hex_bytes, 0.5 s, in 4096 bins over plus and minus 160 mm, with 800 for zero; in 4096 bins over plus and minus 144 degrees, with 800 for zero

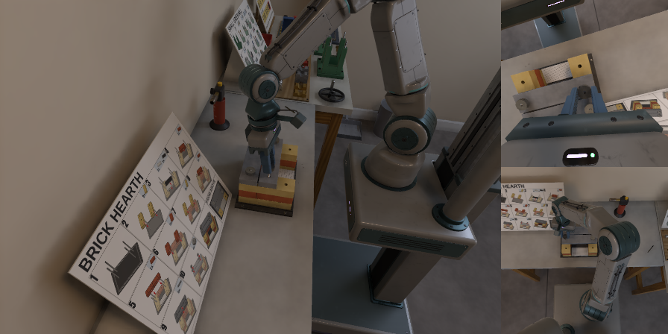R 80 539 593, 20 98 -7, -34 0 -94, 24. Base. Camera 683, 4 68 73, 100 -6 0

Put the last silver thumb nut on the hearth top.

8027F983C800800800FFF800800800
